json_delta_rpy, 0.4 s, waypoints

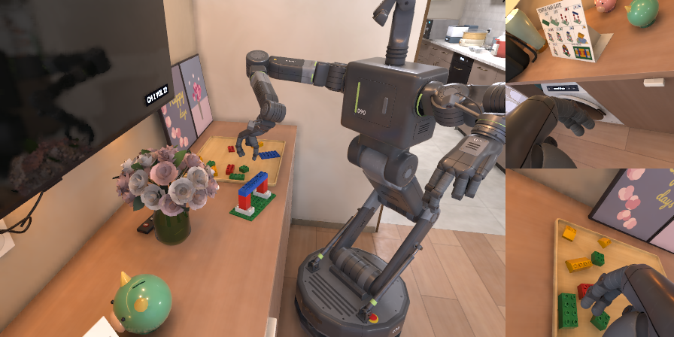R 399 -290 150, 0 0 -100, 33 -95 0, 45, tips 15 16 124, 24 76 126, 6 77 125, -10 41 65, -22 39 58. L 359 420 328, 0 0 -100, -100 0 0, 77, tips 15 0 124, 24 -93 126, 6 -93 125, -10 -40 66, -21 -39 60. Base. Camera 983 671 692, -47 -75 -47, -84 54 0

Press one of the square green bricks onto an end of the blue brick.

{"right": {"position": {"x": -44.0, "y": -103.1, "z": -43.8}, "rotation": {"roll": 0.0, "pitch": 0.2, "yaw": -6.6}, "grip": 0.48, "thumb": {"thumb_x": -0.7, "thumb_y": -0.6, "thumb_z": 0.0}, "index": {"index_x": 0.1, "index_y": 0.1, "index_z": 0.0}, "middle": {"middle_x": -0.1, "middle_y": 0.0, "middle_z": -0.6}, "ring": {"ring_x": 0.0, "ring_y": -1.0, "ring_z": 0.9}, "little": {"little_x": 0.6, "little_y": 0.0, "little_z": 1.1}}, "left": {"position": {"x": -0.3, "y": -0.5, "z": -0.3}, "thumb": {"thumb_x": 0.1, "thumb_y": 0.4, "thumb_z": 0.0}, "index": {"index_x": 0.2, "index_y": -0.5, "index_z": 0.0}, "middle": {"middle_x": 0.0, "middle_y": -0.2, "middle_z": 0.0}, "ring": {"ring_x": 0.0, "ring_y": 0.0, "ring_z": -0.7}, "little": {"little_x": 0.4, "little_y": 0.0, "little_z": -0.3}}, "base": {"forward": -0.1, "left": 0.0, "turn_left": 0.0}}
